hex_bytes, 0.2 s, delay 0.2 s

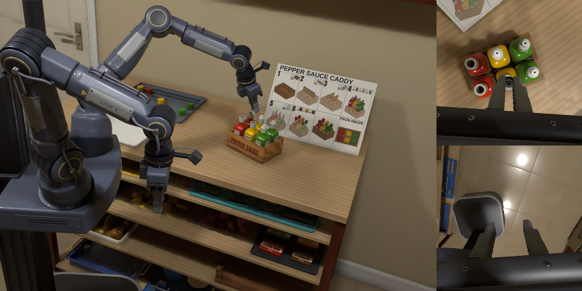R -96 721 936, 0 100 0, -1 0 -100, 40. L 196 765 1610, 34 93 15, 40 0 -92, 10. Base. Camera 962, 4 50 86, 100 -7 0

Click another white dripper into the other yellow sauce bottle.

800800800800800800A317FA7F080D800800800FFF800800800
